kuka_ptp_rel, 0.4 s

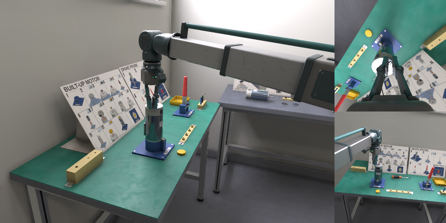R joints 20 96 170 170 0 -95 24, 799 -273 211, 1 0 -100, 69 72 1, 8. Torso joints 651. Base. Camera 452 498 500, 33 -88 -35, -93 -35 2

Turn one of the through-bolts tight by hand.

PTP_REL {A1 -0.36, A2 -0.07, A3 3.9, A4 3.9, A5 -0.28, A6 -0.04, A7 50.58}
GRIP(7.6)
